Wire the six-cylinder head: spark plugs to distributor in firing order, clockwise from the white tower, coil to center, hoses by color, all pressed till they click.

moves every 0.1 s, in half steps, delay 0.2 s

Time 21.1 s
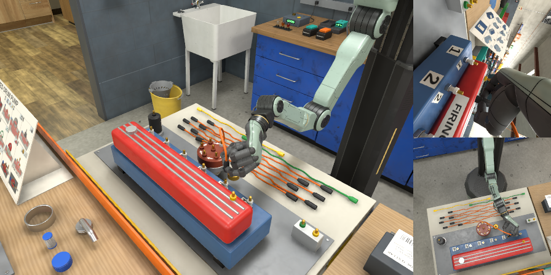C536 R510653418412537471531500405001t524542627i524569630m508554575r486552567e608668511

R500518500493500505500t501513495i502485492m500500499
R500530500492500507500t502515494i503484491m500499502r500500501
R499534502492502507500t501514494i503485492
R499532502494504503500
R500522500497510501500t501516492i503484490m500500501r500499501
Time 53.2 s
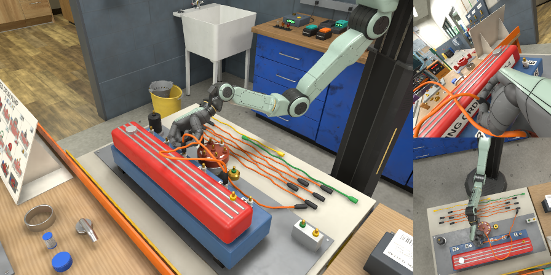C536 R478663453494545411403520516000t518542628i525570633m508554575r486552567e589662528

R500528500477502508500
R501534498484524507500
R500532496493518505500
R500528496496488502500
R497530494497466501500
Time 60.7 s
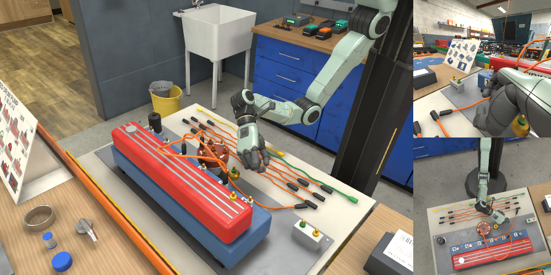C536 R553680438545584471470483406010t522535629i523578630m508552589r486548580e603670522

R582544434512448523500
R560532451509462517500
R534516473506478510500
R512506491
hold
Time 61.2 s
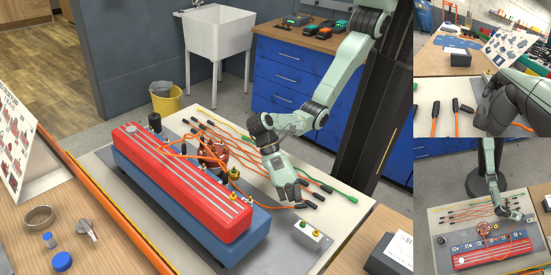C536 R571691423534594498514493401010t522535629i523578630m508552589r486548580e605665507

hold
R502502501
R508512502
R514526504
R520540505
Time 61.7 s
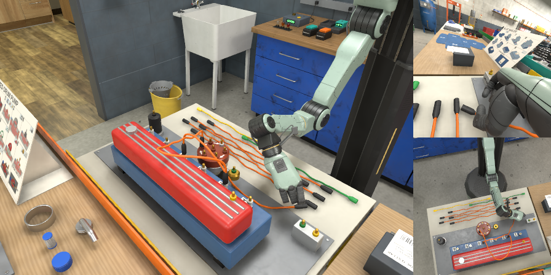C536 R572692423534594498514493401010t522535629i523578630m508552589r486548580e606666508

R527550506
R520550505
R511544504
R503530502499502502500
R502520501t500501500i500499500
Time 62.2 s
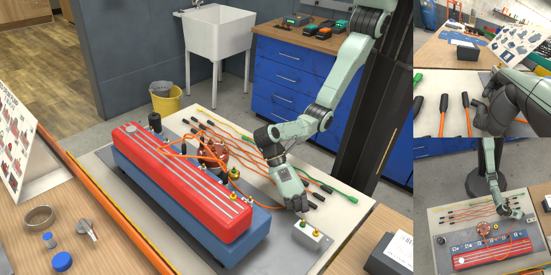C536 R577704424534594498514493401010t522535629i523578630m508552589r486548580e611670511

R500508500t500504500i501495500
R500504500
Ri501495500
R500504500t500502500i500495500
Ri500495500
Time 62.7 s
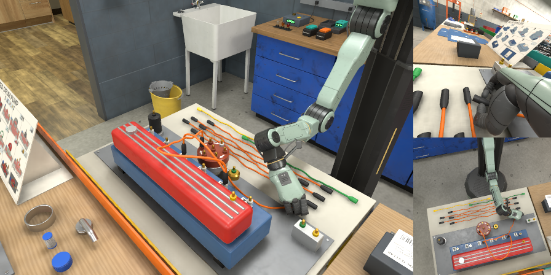C536 R577707424534594497513493401004t523539628i524573631m507552589r486548580e612671512

Rt500502498i501495497r500500499
Rt501514492i503485490m500500497r500500497
Rt503525485i505476482m501500496r500500496
Rt504528484i506475482
R500496500t503525487i505477486m500500496r500500496
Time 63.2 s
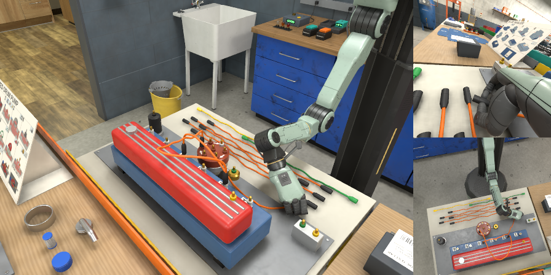C536 R577707424534594497513493401001t523540626i525569629m508552587r486548578e612671512

R500480500t503521490i504480489m500500496
R497460501t502517492i503483492m500500496r500500497
R493432505500500504500t502513494i503487494m500500496r500501497
R485412514502502513500t502514493i503486492m500500496r500501497
R466422536505508528500t503517491i502483490r500501497
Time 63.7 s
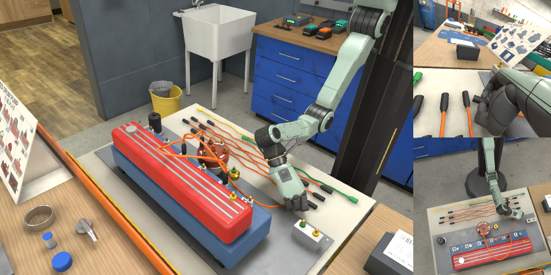C536 R576696425531595497513493401001t522541628i527569630m508552580r486549572e611670511

R447442557506512545500t503521488i501480487m500500497r500501497
R436448572508516555500t504524486i501477485m500501497r500501497
R430446578507518560500t505527484i505475483r500501498
R427446578511518562500t505529482i505474481m500502499r500502499
R427448578513518563500i505474481
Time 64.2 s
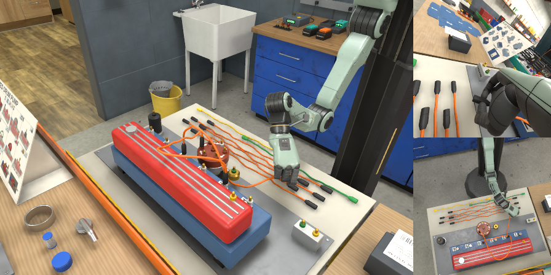C536 R558679443485599501500501400001t522541627i525569630m508553576r486550568e614673516

R428450577510518563500
R429450575510518563500
R429450575512520564500
R430450573512520564500
R430450573512520564500
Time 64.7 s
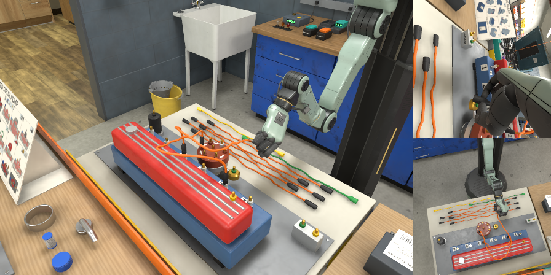C536 R536664464435574517479504402001t522541627i525569630m508555576r486552568e621679522

R430452573512520564500
R421466558510514552500
R406488536507508532500
R399506518504504516500
R404516510
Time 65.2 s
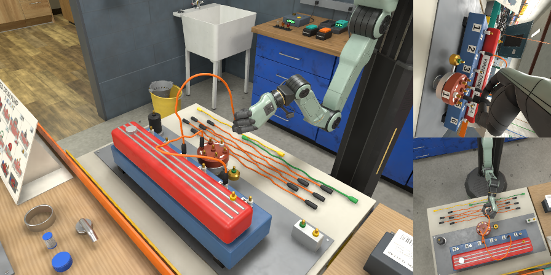C536 R516654479414540531466500406001t522541627i525569630m508555576r486552568e626682530

R430518506
R457516503
R479512500
Rt506526484i505476484m500500499r500500499
Rt505523487i504479487m500500498r500501498
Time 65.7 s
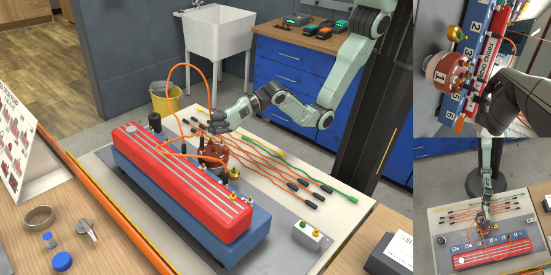C536 R499658481413537532466500406001t522541627i525569630m508555576r486552568e619679529

Rt505519490i504482490m500501497r500501497
Rt504515492i503486492
Rt503513494i502488494m500500499r500500499
Rm500499501r500500501
hold
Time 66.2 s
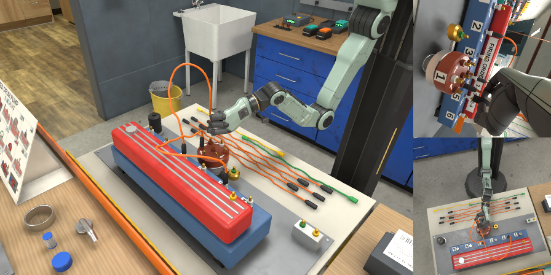C536 R499658481413537532466500406002t523541628i525569630m508555573r486552565e619680529

hold
hold
hold
Rm500500501r500499501
hold
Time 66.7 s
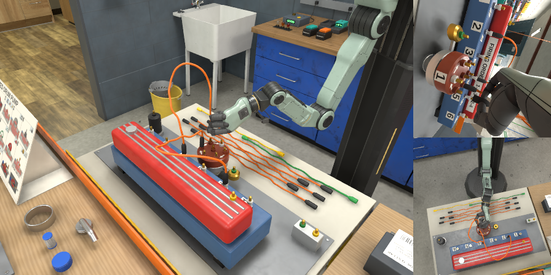C536 R499658481413537532466500406002t523540628i524569630m508554574r486553566e619680529

hold
R500510500497502505500
R498522499497502510500
R500530500497500510500t502515493i503486492m500500501
R500532500498500508500t502513494i503488493
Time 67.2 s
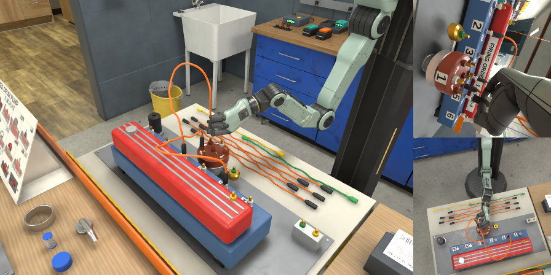C536 R499661481411534532465497406002t523540628i524569630m508554575r486552567e622681530

R500528500500506504500
R500518500499508502500
R500514500499494502500
R500512500499484502500
R500512504499496502500t503515493i501486492
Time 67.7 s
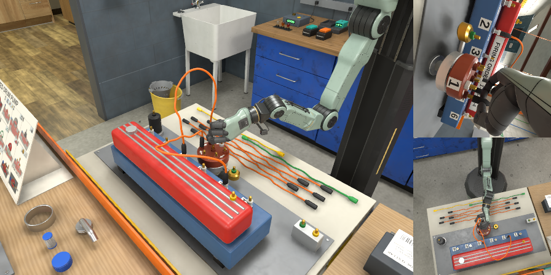C536 R499667480410531530466494406002t523540628i527569630m508554576r486552567e626682532

R499512502498512503500t503518491i501483490
R500512500t503521489i502480487
R499512502502504501500t504523487i502478485
Rt505526484i503475483
R499508502t506529482i506474482
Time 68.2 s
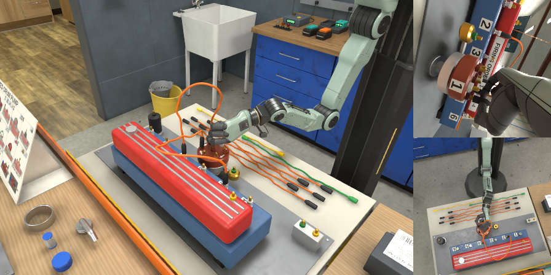C536 R499667481410529534463492408001t522541627i524569630m508554576r486552567e627683533

hold
hold
hold
hold
hold
